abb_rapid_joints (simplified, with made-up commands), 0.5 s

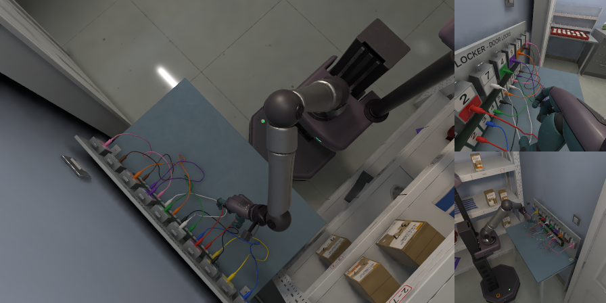R joints 12 43 47 98 99 -76 -9, 598 62 242, 51 2 -86, -3 -100 -4, 37, tips 15 11 114, 15 83 114, 6 44 74, -10 40 66, -21 39 60. Torso joints 747. Base. Camera 570 37 1497, -10 -11 -99, -74 68 0
MoveAbsJ [11.6,43.1,46.6,98.1,98.8,-75.5,-8.6], v10, fine, tool0;
g_MoveTo 37.1;
Set_thumb [14.9,11.2,113.8];
Set_index [14.9,82.8,114.3];
Set_middle [5.9,43.7,74.1];
Set_ring [-9.7,40.5,66.0];
Set_little [-21.1,38.5,59.6];
Set_torso [746.7];
Set_base [0.0,0.0,0.0];

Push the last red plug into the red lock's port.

MoveAbsJ [12.4,37.0,49.4,108.7,100.8,-77.9,-2.1], v150, fine, tool0;
g_MoveTo 37.6;
Set_thumb [14.8,11.1,113.8];
Set_index [14.3,83.1,114.9];
Set_middle [5.8,43.7,73.4];
Set_ring [-9.8,40.6,66.6];
Set_little [-20.9,38.6,59.6];
Set_base [0.1,0.0,0.0];
